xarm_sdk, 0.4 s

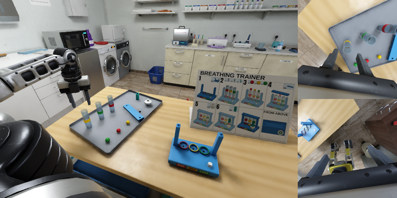R 360 -182 436, 0 0 -100, 0 -100 0, 110. L 222 626 155, 0 0 -100, 92 -40 0, 52. Base. Head 46 32. Camera 103 64 478, 60 61 -53, 71 -70 0
right.set_servo_cartesian([359.7, -181.9, 435.8, -180.0, 0.0, 0.0])
right.set_gripper_position(850)
left.set_servo_cartesian([221.6, 625.6, 155.2, -180.0, 0.1, 66.6])
left.set_gripper_position(401)
base.move(0.0, 0.0, 0.0)
head.move(45.5, 31.7)

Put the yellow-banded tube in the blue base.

right.set_servo_cartesian([359.7, -182.0, 435.8, -180.0, 0.0, 0.0])
left.set_servo_cartesian([221.8, 624.9, 139.1, -179.8, 0.5, 67.2])
base.move(-0.1, 0.0, 0.0)
